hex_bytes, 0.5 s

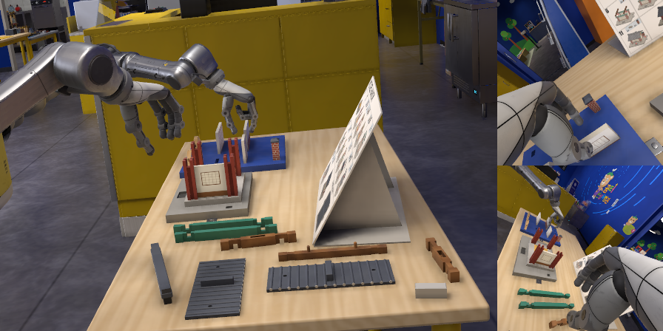R -206 296 1285, 15 96 23, 53 -28 80, 40, tips 14 23 134, 25 79 135, 6 79 136, -11 80 131. L -65 443 1951, 0 100 0, -100 0 5, 17, tips 15 -27 134, 16 -75 135, 7 -47 80, -11 -43 71. Base. Camera 536, -3 27 96, 99 11 0

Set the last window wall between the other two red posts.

8008008008008008009E28008008008008008008008008008008008007FE8039DF7F57FD7E4EAE7FD7D18007FE847802800800800800800800800800800
